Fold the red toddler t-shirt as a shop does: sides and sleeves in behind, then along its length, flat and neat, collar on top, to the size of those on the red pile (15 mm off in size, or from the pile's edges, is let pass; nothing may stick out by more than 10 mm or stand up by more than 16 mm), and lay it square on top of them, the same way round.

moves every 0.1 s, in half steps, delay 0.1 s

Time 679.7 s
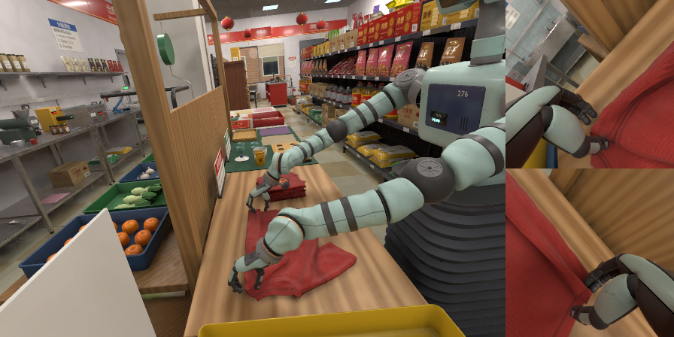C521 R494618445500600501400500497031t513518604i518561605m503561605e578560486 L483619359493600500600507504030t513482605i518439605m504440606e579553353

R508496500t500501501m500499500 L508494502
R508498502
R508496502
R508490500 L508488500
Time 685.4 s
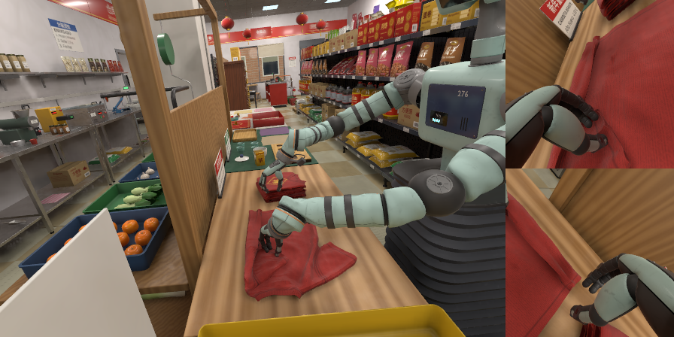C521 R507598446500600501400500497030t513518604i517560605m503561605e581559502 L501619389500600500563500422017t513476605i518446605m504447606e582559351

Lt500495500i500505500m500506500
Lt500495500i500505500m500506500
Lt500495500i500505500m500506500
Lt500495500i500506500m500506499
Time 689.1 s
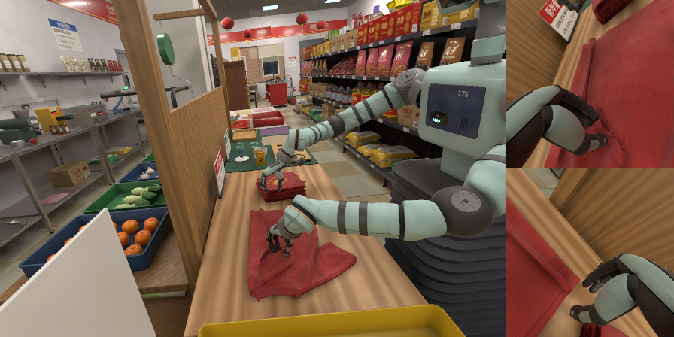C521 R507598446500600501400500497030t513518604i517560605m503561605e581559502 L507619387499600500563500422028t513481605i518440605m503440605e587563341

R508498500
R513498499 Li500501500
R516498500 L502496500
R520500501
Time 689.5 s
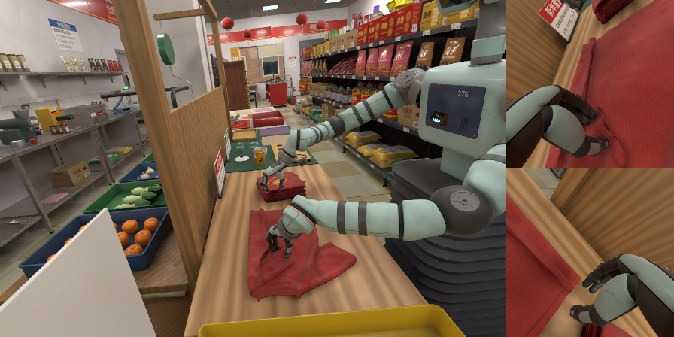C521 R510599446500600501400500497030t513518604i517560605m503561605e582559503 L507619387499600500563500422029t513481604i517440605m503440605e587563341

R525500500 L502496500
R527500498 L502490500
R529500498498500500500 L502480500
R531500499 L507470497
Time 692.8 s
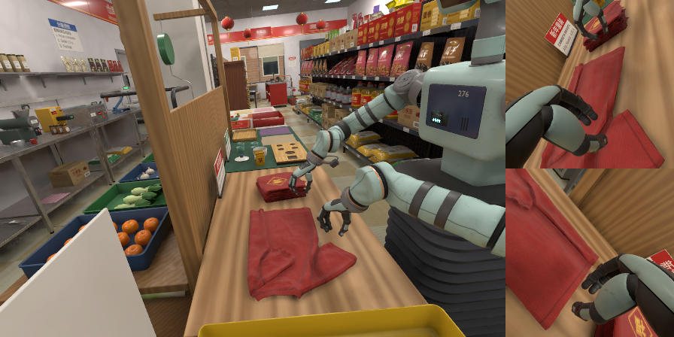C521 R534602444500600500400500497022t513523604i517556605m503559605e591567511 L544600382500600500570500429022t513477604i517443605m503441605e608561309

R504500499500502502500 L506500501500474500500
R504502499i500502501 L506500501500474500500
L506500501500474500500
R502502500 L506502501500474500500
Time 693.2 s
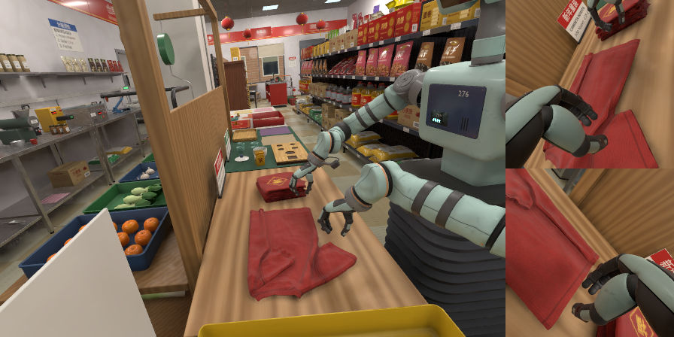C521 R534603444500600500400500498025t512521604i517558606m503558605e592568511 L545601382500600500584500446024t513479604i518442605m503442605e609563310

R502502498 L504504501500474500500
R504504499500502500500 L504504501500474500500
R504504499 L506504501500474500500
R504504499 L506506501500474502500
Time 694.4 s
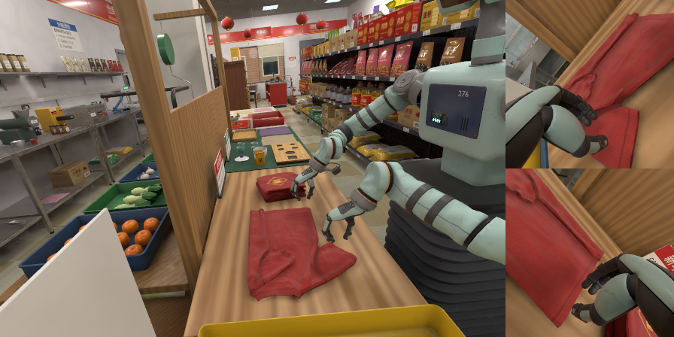C521 R535608443500600500400500500025t512521604i517558606m503558605e593571510 L547607382500600500600500501024t513479604i518442605m503442605e611575321

R502508498 L504508501500474502500
R502508498500502502500 L506508501500474500500
R504506499 L506510501500474500500
R504506499500502500500 L504510501498472500500
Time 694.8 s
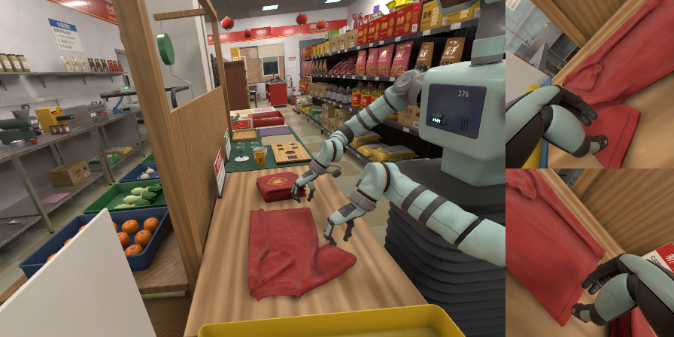C521 R535611443499600500400499501025t512521604i517558606m503558605e594572509 L548609383500600501598500521024t513479604i518442605m503442605e612581326

R502508498 L504510501498470500500
R502510498 L504512501500468502500
R504510499500502500500 L503512503500468502500
R504512499 L503516503500472500500
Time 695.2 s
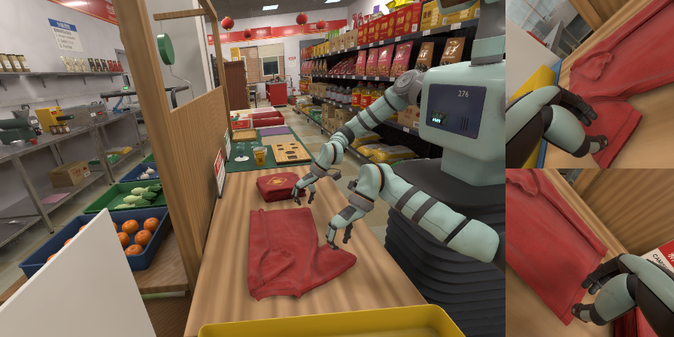C521 R536613443500600500400500503025t512521604i517558606m503558605e595573508 L548612383500600500590500544024t513479604i518442605m503442605e614586335

R504514499 L503520503500476500500
R502516500 L504520501500486500500
R502518500 L504520501500494500500
R502518498 L502518498e495496493
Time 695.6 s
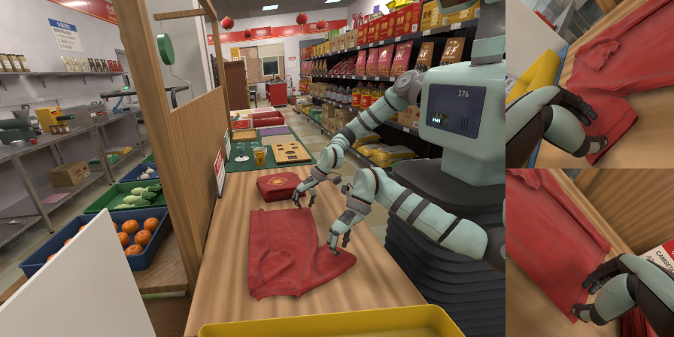C521 R536618443500600500400500503025t512521604i517558606m503558605e596574508 L548617383500600501584500554024t513479604i518442605m503442605e616589340

R502514498 L502516498
R502506500
R502500500
hold
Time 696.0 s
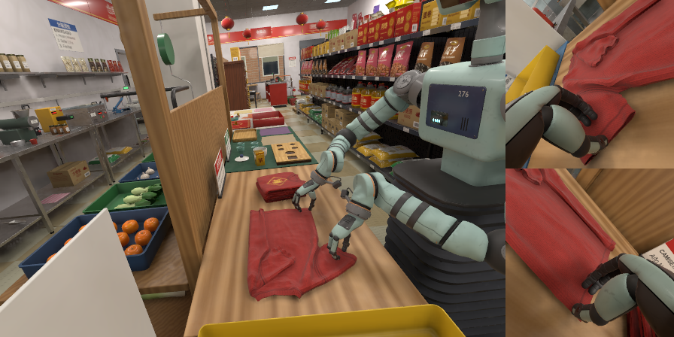C521 R536620443500600500400500503025t512521604i517558606m503558605e596575508 L548620383500600500584500554024t513479604i518442605m503442605e616588339

L502498500t500495500i500503500m500501500
Lt501490498i500506499m500503499
Lt501488497i500507498m500504499
Lt501493498i500504499
R500498498 Lt500500501i500501500
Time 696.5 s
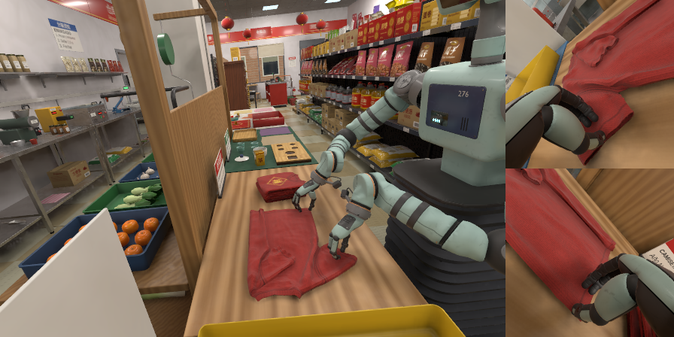C521 R536620443500600500400500503025t512521604i517558606m503558605e596575508 L548620383500600500584500554010t514470602i517448604m503445604e616588339

Lt499511503i500493502m500496501
hold
R502496500 Li500495501
Lt500503500
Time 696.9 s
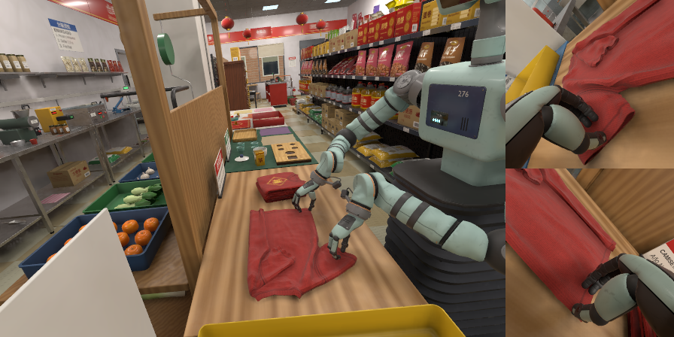C521 R536620442500600500400500503025t512521604i517558606m503558605e596575507 L548620383500600500584500554022t513478605i518443605m503443605e616588339

hold
hold
R502500500 L502498500
R502502500 L502500500
R502502498
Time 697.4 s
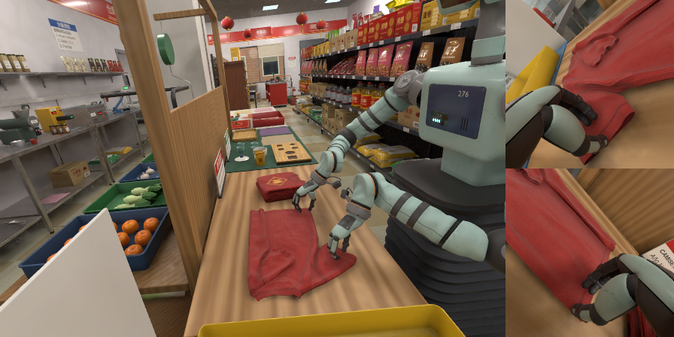C521 R536620442500600500400500503025t512521604i517558606m503558605e596575507 L548620383500600500584500554024t513479604i518442605m503442605e616588339

R502502498 L502500498
R502502500
R502502500m500500501 L502500500
hold
L500500500
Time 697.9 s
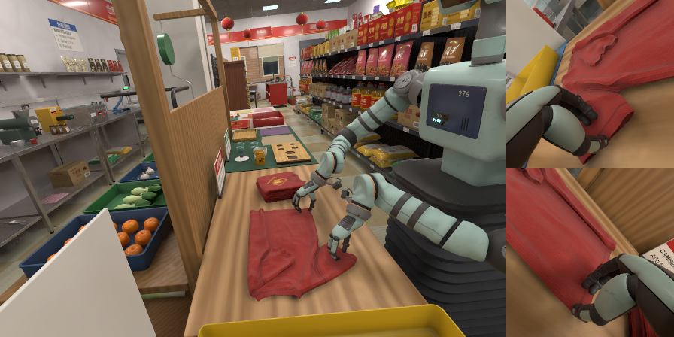C521 R536621442499600500400499503024t512521604i517558605m503558605e596575507 L548621383500600500584500554024t513479604i517442605m503442605e616588338

L500502500
Ri501501499m501500500 Lt500501500
hold
Lm500500501
hold
Rt501503499 Li501499500
Rt501508499i499496500m500498500
Rt501513497i499493499m500496499
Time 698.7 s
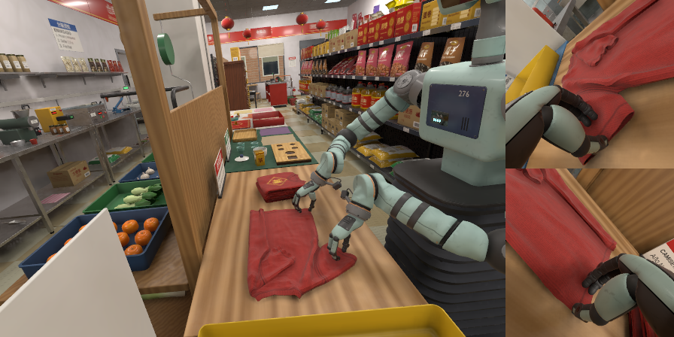C521 R536621442499600500400499503019t513526603i518557604m504557605e596575507 L548621383500600500584500554024t513479604i518442605m503443605e616588339

Rt501512497i499492499m500496499 Lt500500501m500499501
Rm500496499
Rt500501500i500498500m500498500
Rt500504499i500496499m500497500 Lt500495500i500504500m500505500
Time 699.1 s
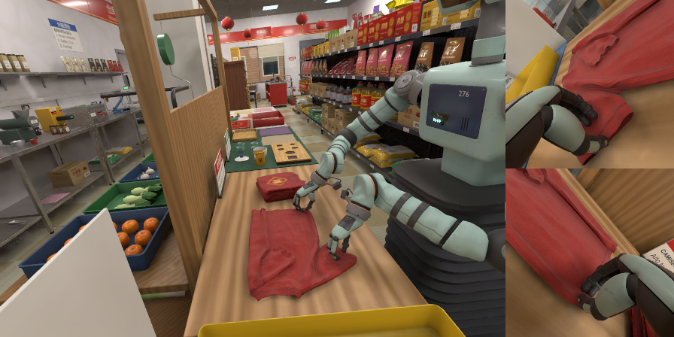C521 R536621442499600500400499503004t514535601i517550604m504552604e596575507 L548620383500600500584500554023t513479605i518443605m503443606e616588339

R502500500t501507498i500494498m500496500 Lt500494500m500506500
R500502500t501508497i500493498m500496499 L502500500t500493499i499504500
Rt500507497m500496499 Lt500493499i499504500m500506499
Rt500507498i500494499 Lt500494499i500504500m500506499
Ri500494498m500497500 L502500498t500496500i500504500m500505500
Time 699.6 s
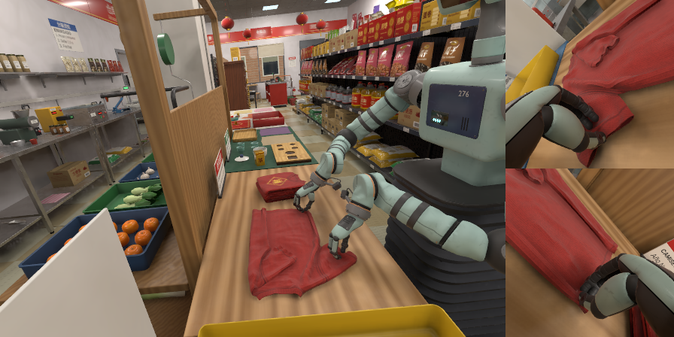C521 R536621442499600500400499503000t514537601i517548603m504548603e596575507 L548620383500600500584500554009t512472604i518448605m503451605e616588339

Rt500508497 L502502498t500496500i500504500m500504500
R502502500t500509497i500493498m500497500 Lt500496500i500504500m500505500
Ri500492497m500497499 Lt500496500i500505500m500505500
Rm500496499 L500500500t500495500i500505500m500505500
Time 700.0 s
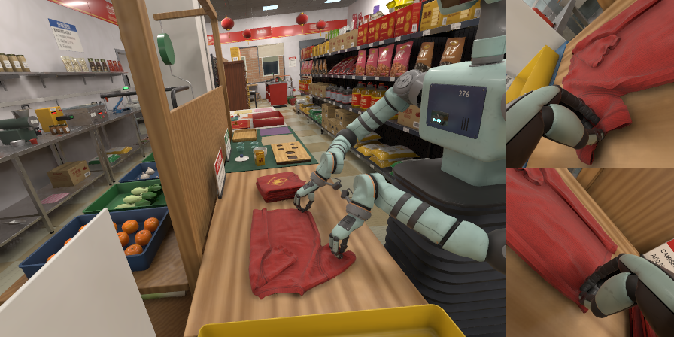C521 R536621442499600500400499503000t514538601i518548604m504547604e596575507 L548620383500600501584500554002t513469605i518452605m503455605e616588338

Rt500509496i499491497 Lt500494500i500505500m500505500
Li500506499m500506499
Rt500510496 Lt500498499i500507498m500503499
R502502500 Lt500496499
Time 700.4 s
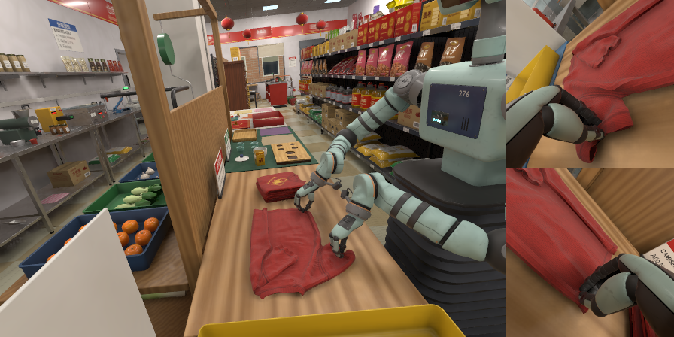C521 R536621442499600500400499503000t514537602i517548604m504546604e596575507 L548620383500600500584500554000t512469606i518456606m503458606e616588339

Lt501486496i499506498m501505498
Rm500496499 L502500500t502479493i498510496m501507497
Ri500490497 Lt503474490i498514494m501509496
Lm501509495
Rt501511495
R502502500i499490496m500496498
Rt501512495
L502500500
hold
L502500500
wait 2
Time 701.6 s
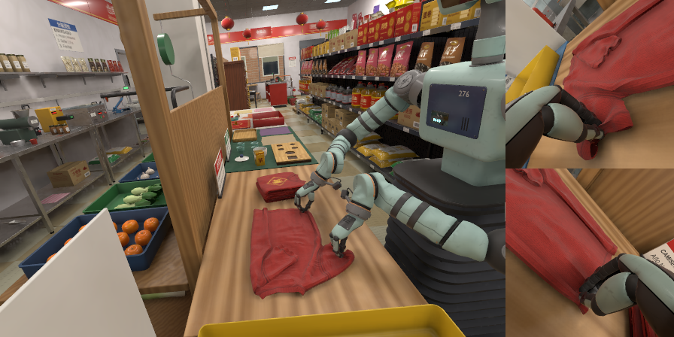C521 R536621442499600500400499503000t514538602i517548605m504545604e596575507 L548620383500600500584500554000t512468606i517456606m504458607e616588339

hold
R502500500
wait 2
R504496501 L504496499
R506492499 L504492499
R511490498500502498500 L507490497500502500500
R517488496500504498500 L512488494
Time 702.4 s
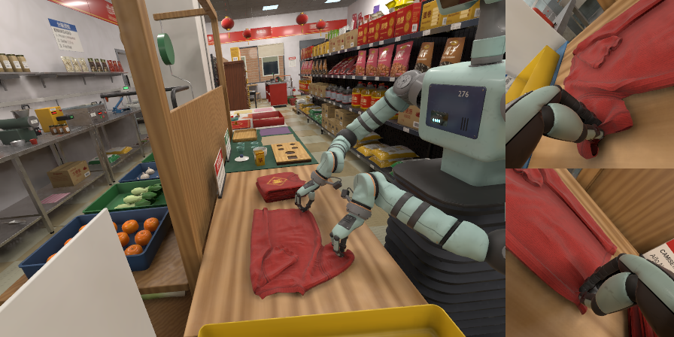C521 R537620442500600500400500503000t514538602i517548605m504545604e596575507 L549619383500600500584500554000t512468606i517456606m504458607e616589338

R522490495500504500500 L514490493500504502500
R524492493500504500500 L516492491
R526492494500504500500 L518492492500504500500
R528494492502506500500 L518494492500506498500
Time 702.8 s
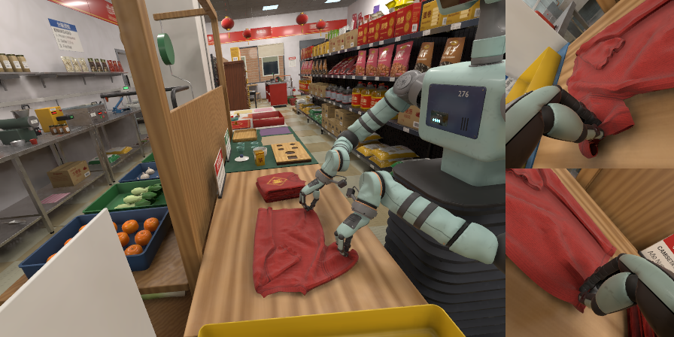C521 R542618441500600500400500506000t514538602i517548605m504545604e599578507 L552618381500600500586500551000t512468606i517456606m504458607e619589336

R528496492502506500500 L516496491500506500500
R528496492500504500500 L517496489500506500500
R528496492500504500500 L517496489
R527496492500506500500e508510494 L516496491500504500500
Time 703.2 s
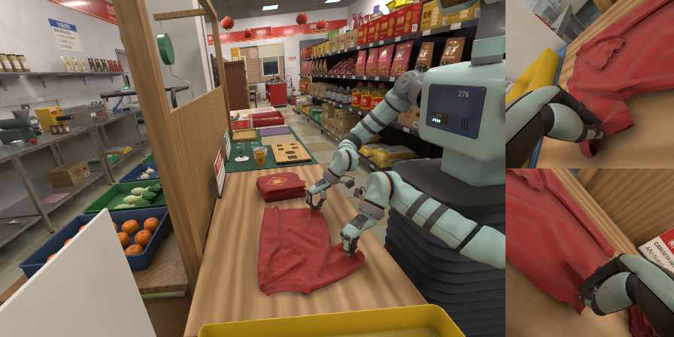C521 R548618439500600500401500510000t514538602i517548605m504545604e602581505 L555617379500600501588500548000t512468606i517456606m504458607e622589332

R527498492500506500500 L516498491500506500500
R527498492500504500500 L516498491
R527498492500504500500 L517496489498504500500e507492479
R527496492500506500500 L517496489498506500500
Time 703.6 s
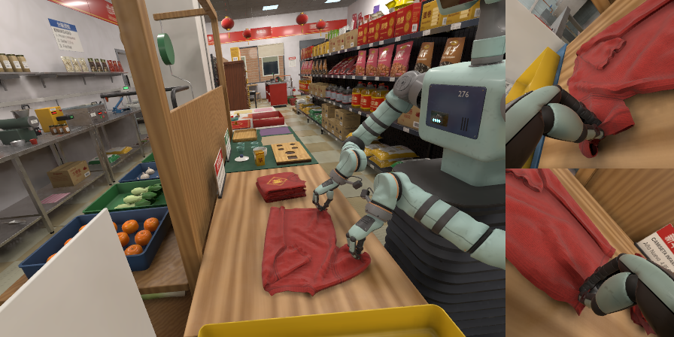C521 R553618437500600500401500514000t514538602i517548605m504545604e604584503 L559617377500600500589500545000t512468606i517456606m504458607e624588328

R527496490 L517498489500506500500
R527498490500504500500 L516498491
R527498490500506500500 L514496491500504500500
R525498491 L515496489500506500500
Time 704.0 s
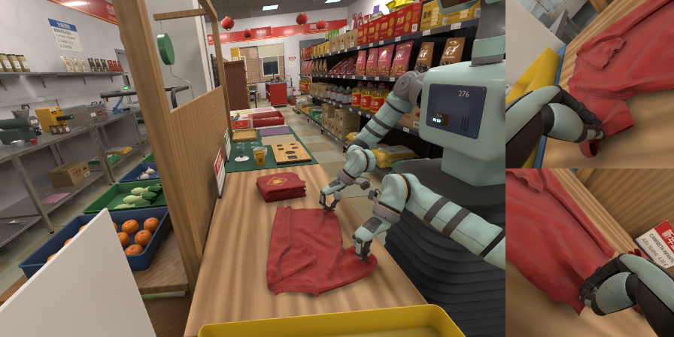C521 R559618435500600500402500518000t514538602i517548605m504545604e608587500 L562617375500600500591500541000t512468606i517456606m504458607e626587324

R523496491500504500500 L515498489
R522498493500504500500 L514498493500504500500
R518498494500504500500e506506491 L512498494
R513498497 L507498495500502500500
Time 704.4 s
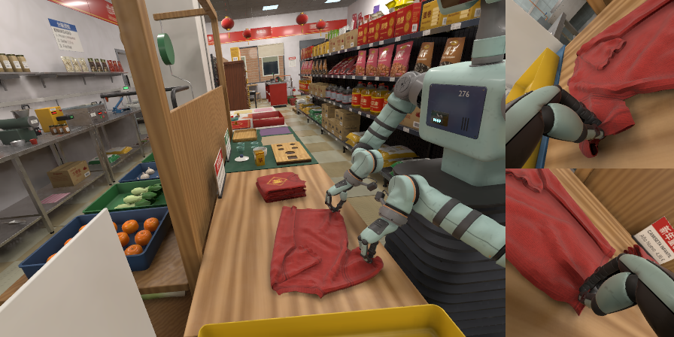C521 R563618433500600500402500521000t514538602i517548605m504545604e611590497 L565617373500600500592500538000t513468606i517456606m504458607e629586321

L504496499
hold
hold
L502498500
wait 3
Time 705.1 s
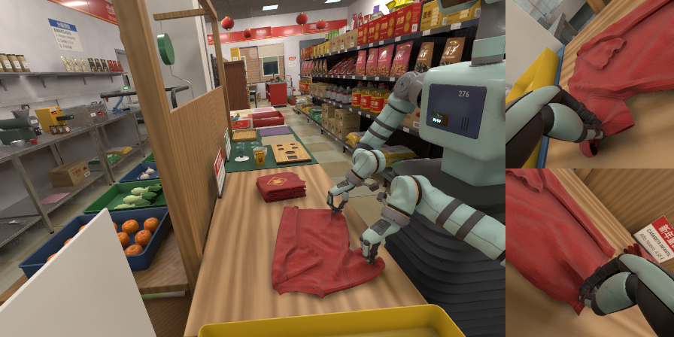C521 R563618433500600500402500521000t514538602i517548605m504545604e611590497 L565617372500600500592500538000t513468606i517456606m504458607e629585320

hold
R502496502 L500492500
R499496504 L498486502500502500500
R497494503500500498500 L494478501498504498500
R495492503498500498500 L492474500498504498500
R495490505498500498500 L488472499498506498500
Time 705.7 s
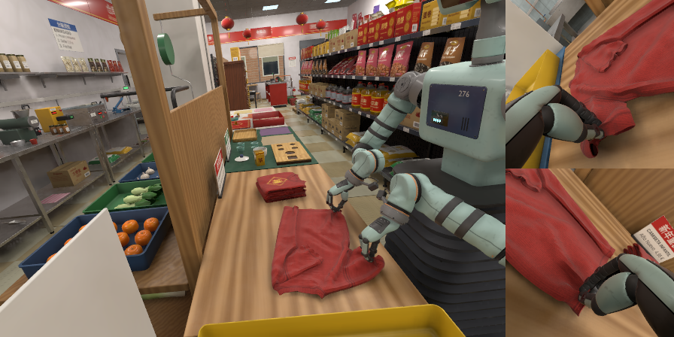C521 R563617434501600500402501521000t514538602i517548605m504545604e611590497 L564614372501600500593499536000t513468606i517456606m504458607e627585321

R495488505498500498500 L486470499498508498500
R493488505498500498500 L485470501500508498500e475486494
R490488506499500496500 L484470500501510496500
R490486506 L482472500499512496500
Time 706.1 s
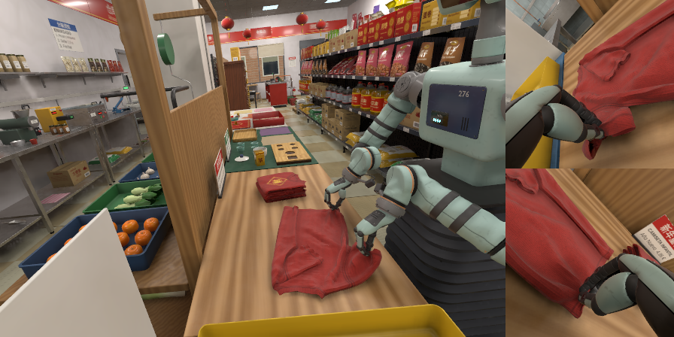C521 R561616434503600499402504521000t514538602i517548605m504545604e610589497 L560609372503600500595497531000t513468606i517456606m504458607e622582320

R488484506501500496500 L479472501499512496500
R488484506499500496500 L477472503499514494500
R488484506499500496500 L477474503499516494500
R488486508499500496500 L476476505501518494500
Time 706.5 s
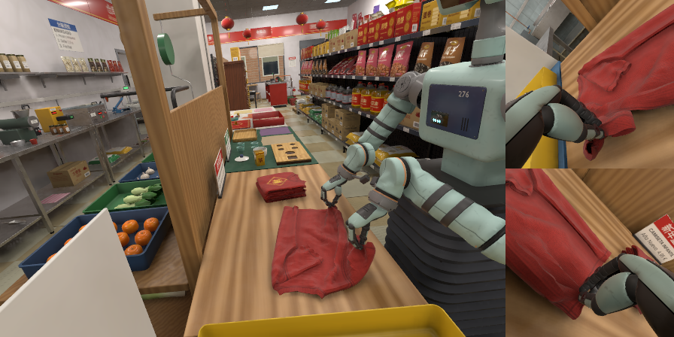C521 R558613436507600498402507521000t514538602i517548605m504545603e609589496 L555603372507600498598493521000t513468606i517456606m504458607e616579319

R490486506499500496500 L474478504501518494500
R488486506499500496500 L474480504501518494500
R488488506499500496500 L475484502499518494500
R488488506499500496500e485490501 L476486505501520494500
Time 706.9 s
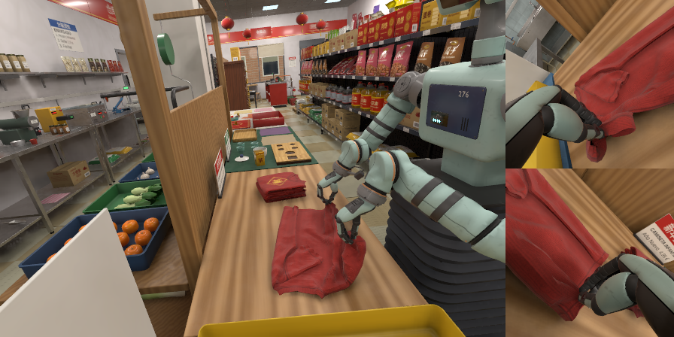C521 R555610437511599498403511521000t514538602i517548605m504545603e607588495 L549599373513599497599488506000t513468606i517456606m504458607e610574319

R488488506499500496500 L476488505504520493500
R488490508499500496500 L476488505502522492500
R488492506499500496500 L474490506501522494500
R488492506499500496500 L474492506503522495500
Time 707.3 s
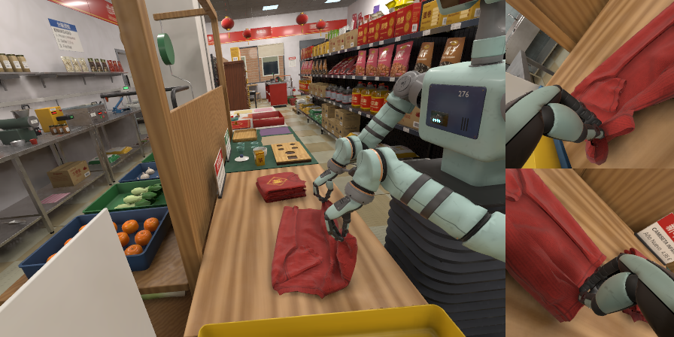C521 R552609438514599497403514521000t514538602i517548605m504545603e604586495 L544597374517598496598482491000t513468606i517456606m504458607e606571320

R488494506499500496500 L476494507503522495500
R488496506499500494500 L476498505504520493500
R489498504499500494500 L476502505504520493500
R489500504497500495500 L476508507504522493500
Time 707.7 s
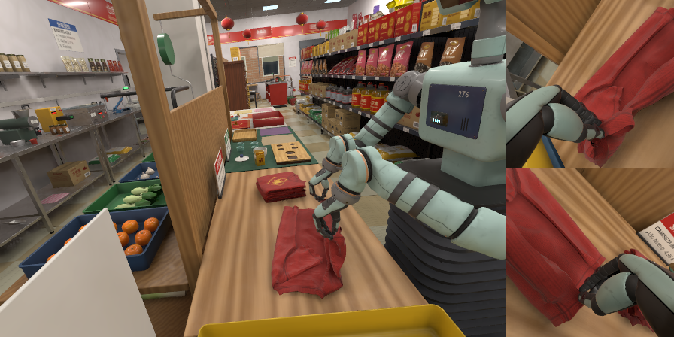C521 R550608439519598497404519521000t514538602i517548605m504545603e602585495 L538597375522597496594478475000t513468606i517456606m504458607e602568322

R488502506497500495500 L473512508504522493500
R488502506499500494500 L474514506504520493500
R489502504499500494500 L476516507504520493500
R489502504499500496500 L478518507504520493500
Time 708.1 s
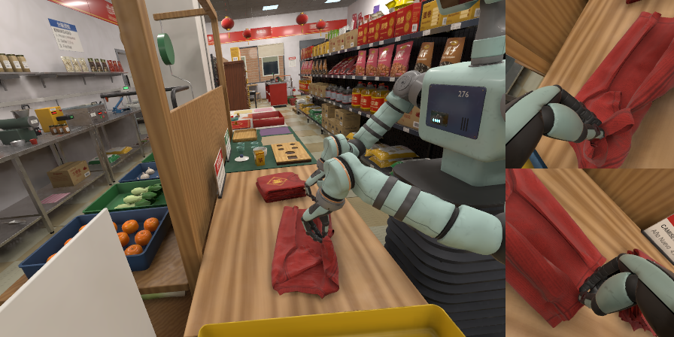C521 R547609440523597495405524520000t514538602i517548605m504545603e601584495 L532601376527596494587473459000t513468606i517456606m504458607e597567326

R489504504499500496500 L478516505503518495500
R489506504499500496500 L480518506505518495500
R491506504499500496500 L480518506505516495500
R490508506 L480520506503516495500
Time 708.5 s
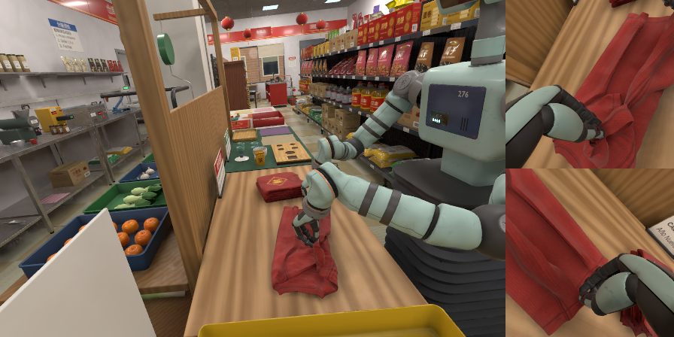C521 R544611440527596495406527520000t514538602i517548605m504545603e599583494 L527605377532595494579470446000t513468606i517456606m504458607e594567332

R490508506498500498500 L480520506503516495500
R491508504499500496500 L483520504503514495500
R491508502 L485518505503512495500
R493506503 L491514504503508497500
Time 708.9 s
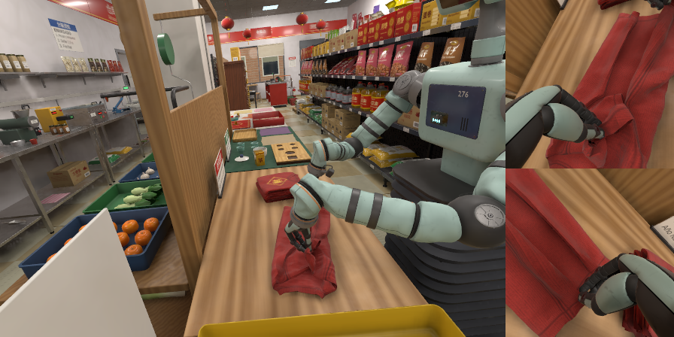C521 R542613441530595494407530520000t514538602i517548605m504545603e598582494 L522610378536593493571468437000t513468606i517456606m504458607e589565338

R498504502498500500500 L495508503502506498500
hold
L502498500
hold
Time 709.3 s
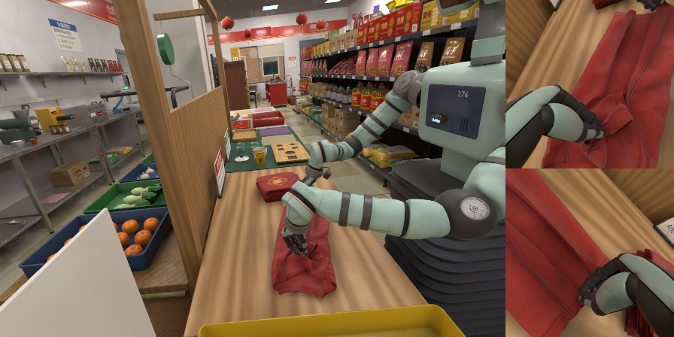C521 R541615441530595493407531520000t514538602i517548605m504545603e598582495 L521612378537593493568468434000t513468606i517456606m504458607e588564340

hold
R500500502500500498500 L500500500499500496500
R498502502501500496500 L498502502498502491500
R496504501499500494500 L495504503497504487500
R496506501498500491500 L493508503498504483500
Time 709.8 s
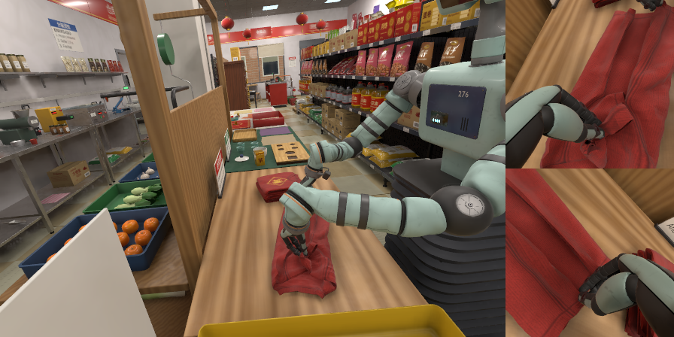C521 R540615441532595494408533520000t514538602i517548605m504544603e597581494 L520613378541591491566464434000t513468606i517456606m504458607e585561344

R494506501498500491500 L493510503498504481500
R496506501498500491500 L495508503496504481500
R497504503497500493500 L500502502497502487500
R499502504499500496500 L506498499e480456551
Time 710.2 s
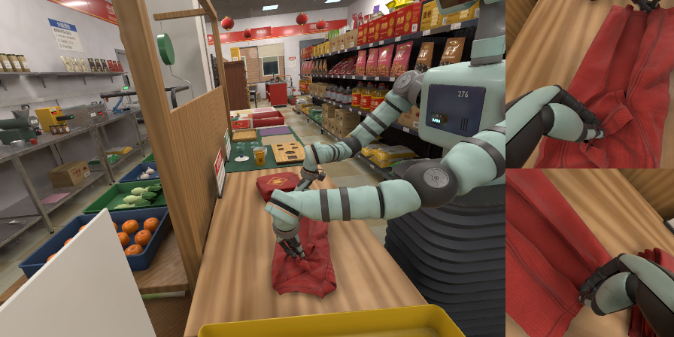C521 R539617441538592492410539519000t514538602i517548605m504544603e595580493 L519616379553584489558454432000t513468606i517456606m504458606e577550359

Le492478525
hold
R502498498
hold
